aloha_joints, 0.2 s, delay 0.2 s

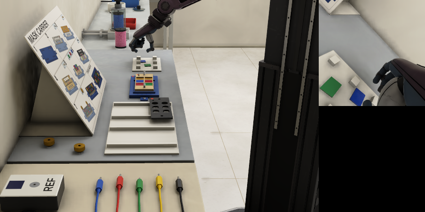R joints -59 29 48 83 80 -29 -25, 62 -582 42, 0 0 -100, 78 -63 0, 20, tips 13 17 91, 14 63 91, 5 37 62, -8 33 55, -17 33 50. Torso joints 834. Base. Camera 1250 627 522, -67 -63 -38, -69 73 1
[-1.029, 0.510, 0.846, 1.445, 1.396, -0.501, -0.434, 0.25, 0.013, 0.017, 0.091, 0.014, 0.063, 0.091, 0.005, 0.037, 0.062, -0.008, 0.033, 0.055, -0.017, 0.033, 0.050, 0.834, 0.000, 0.000, 0.000]

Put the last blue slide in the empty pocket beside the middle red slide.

[-0.937, 0.478, 0.846, 1.373, 1.388, -0.523, -0.528, 0.25, 0.013, 0.017, 0.091, 0.014, 0.063, 0.091, 0.005, 0.037, 0.062, -0.008, 0.033, 0.055, -0.017, 0.033, 0.050, 0.834, 0.000, 0.000, 0.000]
